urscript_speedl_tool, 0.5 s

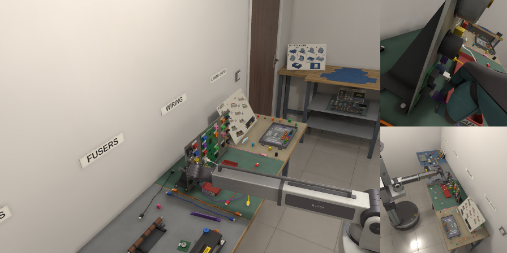R -24 1056 1288, -19 97 17, 52 -5 85, 0, tips 17 34 121, 16 62 122, 7 32 72, -8 29 65, -17 31 58. Base. Camera 1964, -3 47 88, 100 6 0

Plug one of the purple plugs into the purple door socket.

speedl(in_tool([-0.013, -0.039, -0.015, 0.05, 0.01, -0.11]), a=5)
rq_move(255)
set_thumb([0.000, 0.000, 0.000])
set_index([0.000, 0.000, 0.000])
set_middle([0.000, 0.000, 0.000])
set_ring([0.000, 0.000, 0.000])
set_little([0.000, 0.000, 0.000])
set_base([0.000, 0.000, 0.000])
